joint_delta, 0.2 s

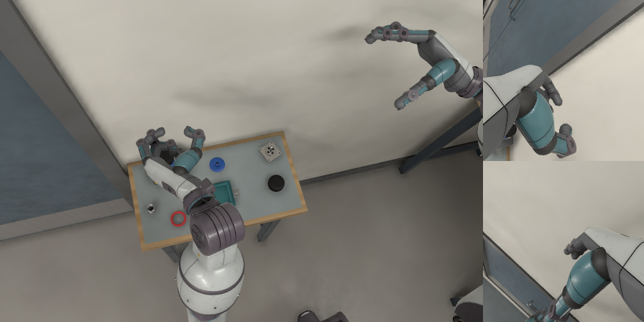R joints 30 51 10 128 -90 42 -113, 570 -240 608, 16 99 -5, 96 -15 23, 119, tips 21 -14 152, 30 130 154, 6 130 155. L joints 39 14 -10 131 -1 -86 111, 709 176 463, 81 -55 -20, -51 -84 22, 26, tips 24 -24 135, 25 -86 135, 8 -54 93. Torso joints 551. Camera 341 266 1284, 27 -21 -94, -48 -88 6

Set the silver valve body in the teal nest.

R499499500500500500499500t500500500m500500500 L469517466499515516466490t500490498i501505500m500500500 T501
